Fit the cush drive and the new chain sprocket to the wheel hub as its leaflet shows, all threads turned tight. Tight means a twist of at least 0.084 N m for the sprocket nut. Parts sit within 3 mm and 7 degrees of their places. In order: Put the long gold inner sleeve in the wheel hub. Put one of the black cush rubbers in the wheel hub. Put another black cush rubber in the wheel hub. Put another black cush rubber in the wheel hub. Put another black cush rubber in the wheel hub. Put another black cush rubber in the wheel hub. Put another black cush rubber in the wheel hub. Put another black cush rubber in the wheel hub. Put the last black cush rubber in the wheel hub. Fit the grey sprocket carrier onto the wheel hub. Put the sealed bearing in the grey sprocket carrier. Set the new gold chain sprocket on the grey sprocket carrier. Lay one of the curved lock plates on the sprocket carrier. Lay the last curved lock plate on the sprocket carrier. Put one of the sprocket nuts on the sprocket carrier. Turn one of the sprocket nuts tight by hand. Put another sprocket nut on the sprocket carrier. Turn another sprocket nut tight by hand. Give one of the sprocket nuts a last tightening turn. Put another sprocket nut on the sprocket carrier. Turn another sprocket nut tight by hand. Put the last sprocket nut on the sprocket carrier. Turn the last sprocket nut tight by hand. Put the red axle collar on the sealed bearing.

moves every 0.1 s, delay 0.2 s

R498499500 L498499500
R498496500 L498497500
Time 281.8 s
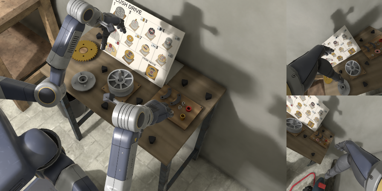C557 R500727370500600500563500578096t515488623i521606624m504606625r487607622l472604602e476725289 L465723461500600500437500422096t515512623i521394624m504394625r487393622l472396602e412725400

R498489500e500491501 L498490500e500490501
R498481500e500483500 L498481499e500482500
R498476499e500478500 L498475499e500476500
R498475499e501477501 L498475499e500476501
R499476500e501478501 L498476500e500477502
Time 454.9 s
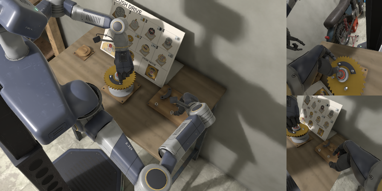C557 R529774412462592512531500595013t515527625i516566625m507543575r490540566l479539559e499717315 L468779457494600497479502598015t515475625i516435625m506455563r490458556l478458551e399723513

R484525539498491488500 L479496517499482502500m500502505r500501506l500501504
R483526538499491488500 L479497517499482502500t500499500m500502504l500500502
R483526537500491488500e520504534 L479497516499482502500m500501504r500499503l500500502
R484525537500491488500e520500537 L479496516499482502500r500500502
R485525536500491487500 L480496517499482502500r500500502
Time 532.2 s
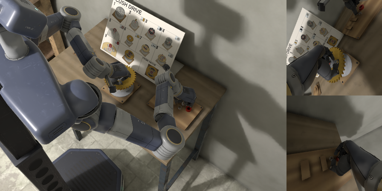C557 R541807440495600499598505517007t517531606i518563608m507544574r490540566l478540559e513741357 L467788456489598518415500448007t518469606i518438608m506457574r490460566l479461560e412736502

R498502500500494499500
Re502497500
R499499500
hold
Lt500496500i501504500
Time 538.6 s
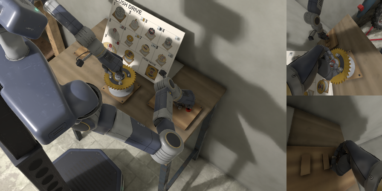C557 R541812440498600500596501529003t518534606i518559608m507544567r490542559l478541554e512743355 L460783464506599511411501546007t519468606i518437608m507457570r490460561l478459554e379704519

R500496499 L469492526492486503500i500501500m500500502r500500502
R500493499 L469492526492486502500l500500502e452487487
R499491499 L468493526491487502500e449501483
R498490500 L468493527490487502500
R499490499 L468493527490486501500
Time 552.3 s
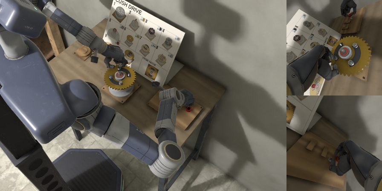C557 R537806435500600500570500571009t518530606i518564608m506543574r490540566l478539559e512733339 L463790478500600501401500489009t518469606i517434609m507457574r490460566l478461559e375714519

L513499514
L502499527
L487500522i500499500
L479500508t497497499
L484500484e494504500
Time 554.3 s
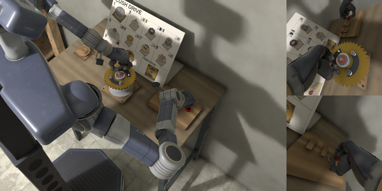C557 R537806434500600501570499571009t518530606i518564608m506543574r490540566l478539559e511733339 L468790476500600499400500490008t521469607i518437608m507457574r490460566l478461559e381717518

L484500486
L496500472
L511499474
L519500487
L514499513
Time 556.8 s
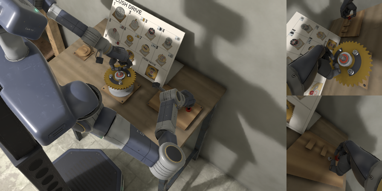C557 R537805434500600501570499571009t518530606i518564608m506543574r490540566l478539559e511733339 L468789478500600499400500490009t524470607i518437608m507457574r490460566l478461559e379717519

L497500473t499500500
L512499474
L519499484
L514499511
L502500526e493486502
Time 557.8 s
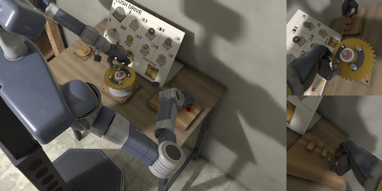C557 R537806435500600500570500571009t518530606i518564608m506543574r490540566l478539559e511733339 L466790480500600500401500489007t518469607i518437608m507457574r490460566l478461559e376716519

hold
L498499499
hold
L496500501
L490500502
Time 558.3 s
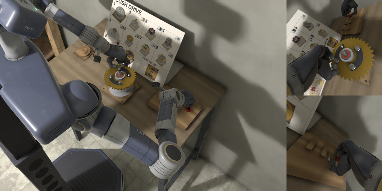C557 R537805435500600501570499571009t518530606i518564608m506543574r490540566l478539559e511733339 L466790480500600500401500489007t517469606i518437608m507457574r490460566l478461559e376717519

L489500494
L494500478
L505500474
L518500475e528506499
L521499484
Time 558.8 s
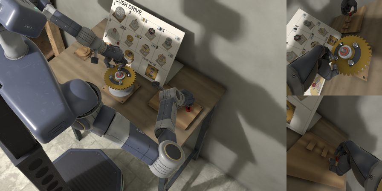C557 R537805436500600500570500571009t518530606i518564608m506543574r490540566l478539559e511733339 L462790479500600502401500487008t517469606i517436608m507457574r490460566l478461559e373718518

L511499514
L495499523
L481500519
L480501502
L490500479e503508499
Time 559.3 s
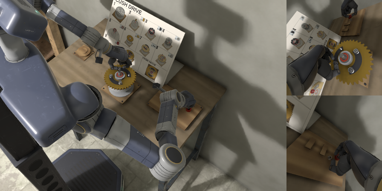C557 R538805433500600501570499571009t518530606i518564608m506543574r490540566l478539559e511733339 L467790479500600500401500490008t519470607i518437608m507457574r490460566l478461559e377718518

L505499473
L518499476
L517500498
L508499521
L494499526
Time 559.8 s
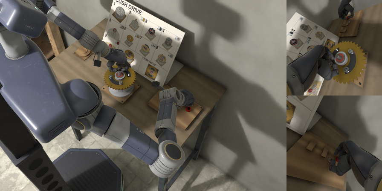C557 R537806435500600501570499571009t518530606i518564608m506543574r490540566l478539559e511733339 L467790474500600500401500489007t517469606i518437608m507457574r490460566l478461559e379721518

L481500518t498499500
L481500500t496498499e485499500
L490500477e502509499
L504499473e517512498
L517499476e526508498
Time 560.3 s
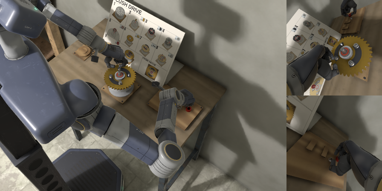C557 R537806435500600500570500571009t518530606i518564608m506543574r490540566l478539559e512733339 L463790479500600500401500489007t517469606i518436608m507457574r490460566l478461559e373718518

L517500498i501506497e518497500
L508500522i500501499e499488502
L494499526t501500500
L481500518
L480501502
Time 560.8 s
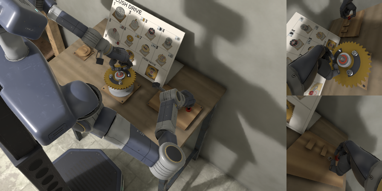C557 R538805434500600501570499571009t518530606i518564608m506543574r490540566l478539559e511733339 L468789477500600499400500490008t523470607i518438607m507457574r490460566l478461559e379719518

L490500478
L504499473
L517499476
L518500496i501506498
L509499521i500502500e500488502
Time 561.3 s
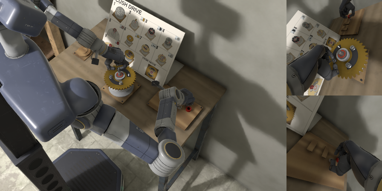C557 R537806436500600500570500572009t518530606i518564608m506543574r490540566l478539559e512733340 L465790474500600499401500489008t518469606i517435608m507457574r490460566l478461559e375721518

L497499525e489486503
L489500516i500499500e488493501
L490501504t494497499
L496501490
L499500489
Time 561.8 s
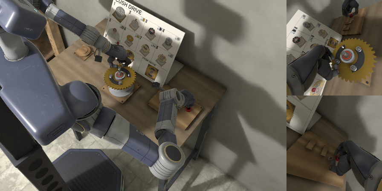C557 R537805435500600501570499571009t518530606i518564608m506543574r490540566l478539559e512733339 L466790480500600500401500489008t518469607i518438608m507457574r490460566l478461559e376718518

hold
L499498497
hold
hold
hold
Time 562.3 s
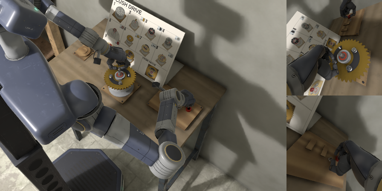C557 R537805435500600501570499571009t518530606i518564608m506543574r490540566l478539559e511733339 L466790477500600500401500489007t517468606i518437607m507457574r490460566l478461559e376720518

L499500500
hold
hold
hold
hold
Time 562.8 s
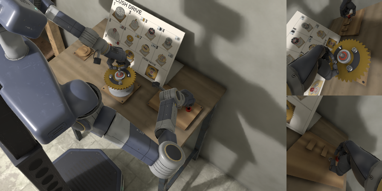C557 R537806435500600501570499571009t518530606i518564608m506543574r490540566l478539559e511733339 L466790477500600500401500489007t517468606i518437607m507457574r490460566l478461559e376720518

hold
hold
hold
hold
hold
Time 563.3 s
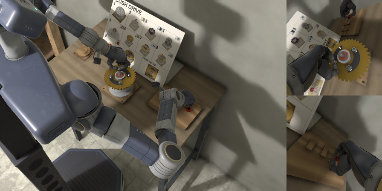C557 R537806435500600501570499571009t518530606i518564608m506543574r490540566l478539559e511733339 L466790477500600500401500489007t517468606i518437607m507457574r490460566l478461559e376720518

hold
hold
hold
hold
hold
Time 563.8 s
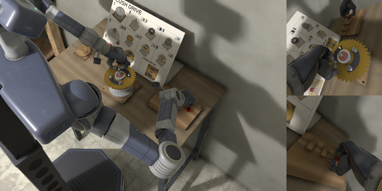C557 R537806435500600501570499571009t518530606i518564608m506543574r490540566l478539559e511733339 L466790477500600500401500489007t517468606i518437607m507457574r490460566l478461559e376720518

hold
hold
hold
hold
hold
hold
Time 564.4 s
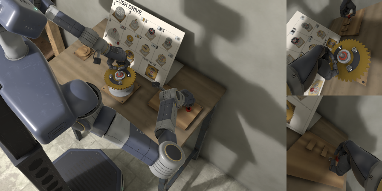C557 R537806435500600501570499571009t518530606i518564608m506543574r490540566l478539559e511733339 L466790477500600500401500489007t517468606i518437607m507457574r490460566l478461559e376720518

hold
hold
hold
hold
hold
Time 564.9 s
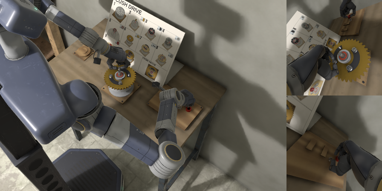C557 R537806435500600501570499571009t518530606i518564608m506543574r490540566l478539559e511733339 L466790477500600500401500489007t517468606i518437607m507457574r490460566l478461559e376720518

hold
hold
hold
hold
hold
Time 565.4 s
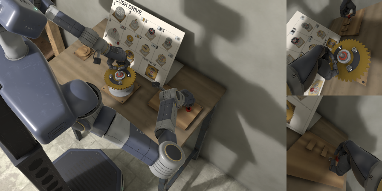C557 R537806435500600501570499571009t518530606i518564608m506543574r490540566l478539559e511733339 L466790477500600500401500489007t517468606i518437607m507457574r490460566l478461559e376720518

hold
hold
hold
hold
hold
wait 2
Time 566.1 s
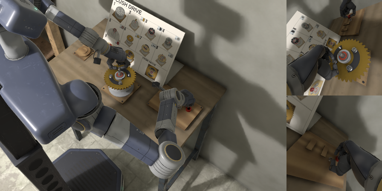C557 R537806435500600501570499571009t518530606i518564608m506543574r490540566l478539559e511733339 L466790477500600500401500489007t517468606i518437607m507457574r490460566l478461559e376720518

hold
hold
hold
hold
hold
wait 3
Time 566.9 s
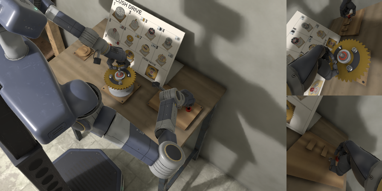C557 R537806435500600501570499571009t518530606i518564608m506543574r490540566l478539559e511733339 L466790477500600500401500489007t517468606i518437607m507457574r490460566l478461559e376720518

hold
hold
hold
hold
hold
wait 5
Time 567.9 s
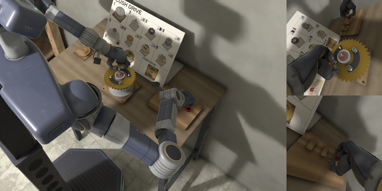C557 R537806435500600501570499571009t518530606i518564608m506543574r490540566l478539559e511733339 L466790477500600500401500489007t517468606i518437607m507457574r490460566l478461559e376720518

hold
hold
hold
hold
hold
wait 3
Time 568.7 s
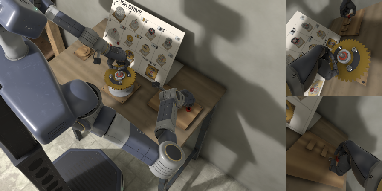C557 R537806435500600501570499571009t518530606i518564608m506543574r490540566l478539559e511733339 L466790477500600500401500489007t517468606i518437607m507457574r490460566l478461559e376720518

hold
hold
hold
hold
hold
hold
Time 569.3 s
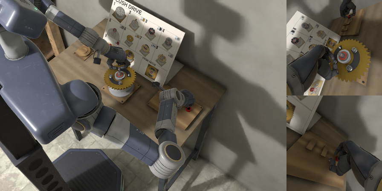C557 R537806435500600501570499571009t518530606i518564608m506543574r490540566l478539559e511733339 L466790477500600500401500489007t517468606i518437607m507457574r490460566l478461559e376720518

hold
hold
hold
hold
hold
hold
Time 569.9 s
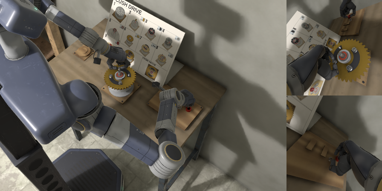C557 R537806435500600501570499571009t518530606i518564608m506543574r490540566l478539559e511733339 L466790477500600500401500489007t517468606i518437607m507457574r490460566l478461559e376720518

hold
hold
hold
hold
hold
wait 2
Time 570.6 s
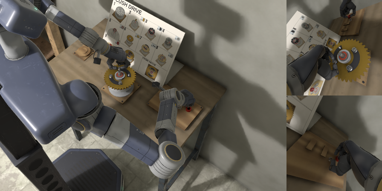C557 R537806435500600501570499571009t518530606i518564608m506543574r490540566l478539559e511733339 L466790477500600500401500489007t517468606i518437607m507457574r490460566l478461559e376720518

hold
hold
hold
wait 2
R498506500
R498513500499499500500t500503499i500498499m500500499r500500499l501500499
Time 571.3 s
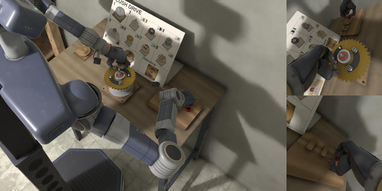C557 R537806435500600501570499571009t518530606i518564608m506543574r490540566l478539559e511733339 L466790477500600500401500489007t517468606i518437607m507457574r490460566l478461559e376720518

R498514500t500501500i500500501m500500501r500500501l501500500
R499511500t500502499i500498499m501500500r500501500
R499506499t500504499i501496499m500500498r500500498l500500498
Rt500500501i500499500m500500501r499500500l500500501
Rl500500501
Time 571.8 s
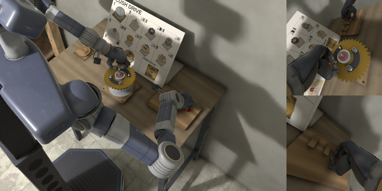C557 R537811435500600500569500572007t518531606i518563608m506543574r490540566l479539559e511737340 L466790477500600500401500489007t517468606i518437607m507457574r490460566l478461559e376720518

R499499500
Rr500500501
Rm500501500
hold
hold
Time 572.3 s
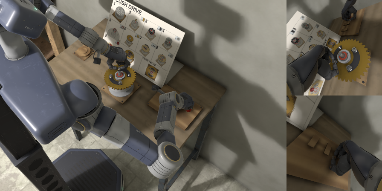C557 R537812435500600500569500572006t518532607i518562608m506543574r490540566l479539560e510737340 L466790477500600500401500489007t517468606i518437607m507457574r490460566l478461559e376720518

hold
hold
hold
hold
Rt500501500i500499500
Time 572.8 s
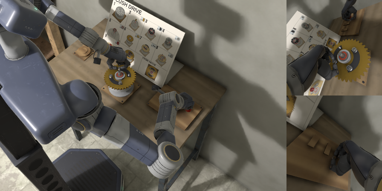C557 R537812435500600500569500572007t518531607i518562608m506544574r490540566l479539560e510737340 L466790477500600500401500489007t517468606i518437607m507457574r490460566l478461559e376720518

Rt500505500i501495500
hold
Ri501495500
Rt500499499i500499499
Rt500501497i500497497m500500498r500501498l500500498
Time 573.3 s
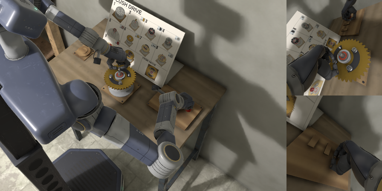C557 R537812435500600500569500572002t518534607i518560608m506544574r490540566l479539560e510737340 L466790477500600500401500489007t517468606i518437607m507457574r490460566l478461559e376720518

Rt501504496i501495496m500500497r500500497
Rt501505497m500500497l501500497 L498493501
Rt500506498i501495498m500500497r500500497 L495484505499500500500
R499497500m500500497r500500497l501501497 L487481515497500500500
R499494500m500500497r500500497 L476483528495500499500e460470500
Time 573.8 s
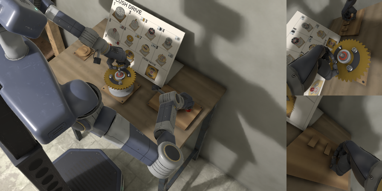C557 R537812435500600500569500572002t518534605i519558607m506544571r490540564l479539558e510737340 L466789477500600500401500489007t517468606i518437607m507457574r490460566l478461559e376719518

R495489502500498500500i501494497m500500497r500500497l500500498e501498500 L466487534493500499500e451465495
R489483504500495500500t501505498m500500497r500501497l500500498e506488501 L461488532492500499500e451465490
R480481509500490500500e509482504 L458488525492500499500e451472484
R471482515500485500500m500500497r500501497l500501498e510483508 L455489517492500499500e449484479
R466484518500482500500e510484511 L453489509492500499500
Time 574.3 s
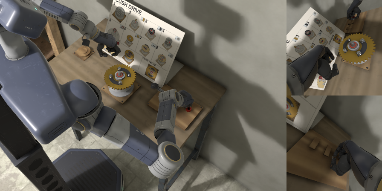C557 R535807436500600500567500574002t518535606i519559608m506544567r490540560l479540554e511734340 L452780491501600490401500490007t517468606i518437607m507457574r490460566l478461559e355703517

R465484518500482500500e510484513 L452489502493500499500
R464484518500482500500m500501498r500501499l500501499e510484515 L457492499494500500500
R464484518500481500500e510484518 L467497497495501500500
R466485518500481501500e510482520 L481501498497501500500
R466485518500481501500r499501499l500500499e509482522 L493504499
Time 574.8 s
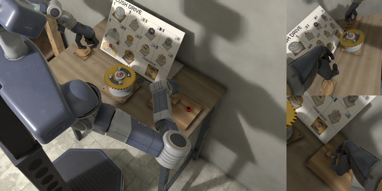C557 R518798445500600500540500592002t518535606i519559607m506544564r490541557l478541552e517726346 L428775496503597477401500488007t517468606i518437607m507457574r490460566l478461559e326701501

R466484518500482500500e508483523 L499504500
R465484518501482500500e507482524 L500502499
R465484517501481501500e505484526
R465484517500481501500e504486527
R465484517500482500500e502488530
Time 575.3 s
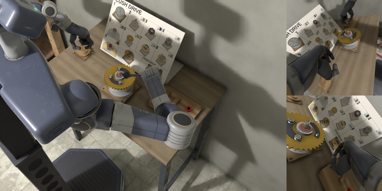C557 R499790456500600500506500600002t518535606i519559607m506545562r490542556l478542551e521716358 L423776496503597475401500489007t517468606i518437607m507457574r490460566l478461559e322704497

R465484518500482500500e501489530
R470492515500484500500e499497527
R478504510500488500500e498505521
R487510505500493501500
R495509501
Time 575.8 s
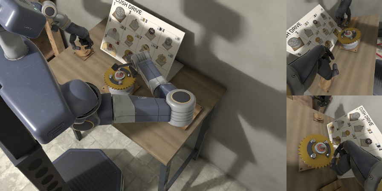C557 R481783466501600499472501596002t518535606i519559607m506545562r489542556l478542551e522710374 L423776496503597475401500489007t517468606i518437607m507457574r490460566l478461559e322704497

R499505499501500500500
hold
hold
R500500499
hold
